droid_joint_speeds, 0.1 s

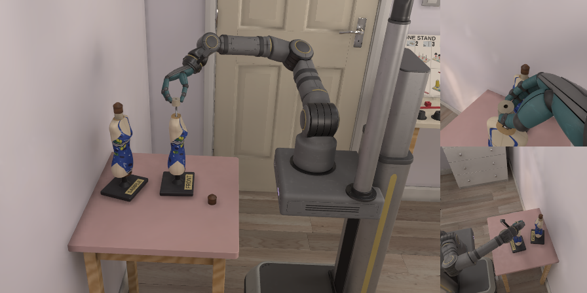R joints 84 62 103 99 -31 50 19, 507 5 1057, -7 67 -74, 99 11 1, 19, tips 13 21 104, 20 53 105, 6 52 105. Torso joints 483. Base. Camera 343 1286 1627, 1 -87 -50, -100 -3 3

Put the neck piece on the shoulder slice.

[0.01, 0.03, -0.04, 0.05, -0.02, -0.05, -0.02, 0.95, 0.000, 0.000, 0.000, 0.000, 0.000, 0.000, 0.000, 0.000, 0.000, 0.000, 0.000, 0.000, 0.00]
